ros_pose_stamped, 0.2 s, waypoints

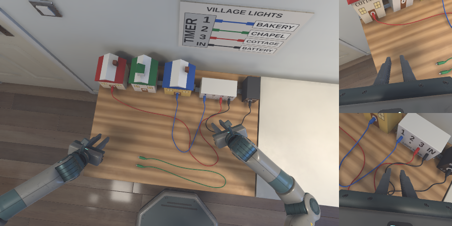R 675 -113 77, 45 24 -86, 47 -88 0, 28. L 551 396 111, 50 -13 -86, -26 -97 0, 28. Base. Camera 487 72 1166, 20 4 -98, 11 -99 -2
right_pose: {position: {x: 0.6753, y: -0.1129, z: 0.0772}, orientation: {x: -0.935, y: -0.234, z: -0.258, w: 0.063}}
right_gripper: {position: 0.0279}
left_pose: {position: {x: 0.5509, y: 0.3962, z: 0.1113}, orientation: {x: 0.955, y: -0.125, z: 0.266, w: 0.033}}
left_gripper: {position: 0.0279}
base: {forward: 0.0000, left: 0.0000, turn_left: 0.000}

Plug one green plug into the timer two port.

right_pose: {position: {x: 0.6370, y: -0.0529, z: 0.0762}, orientation: {x: -0.910, y: -0.318, z: -0.251, w: 0.086}}
left_pose: {position: {x: 0.5508, y: 0.3962, z: 0.1114}, orientation: {x: 0.955, y: -0.125, z: 0.266, w: 0.033}}
